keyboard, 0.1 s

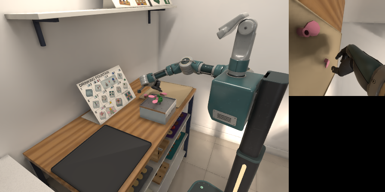R 113 631 1253, 76 64 9, -12 0 99, 17, tips 15 25 124, 15 69 125, 7 44 74, -10 40 66, -22 39 59. Base. Camera 1565, -2 48 88, 100 3 0

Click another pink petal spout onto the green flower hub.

-
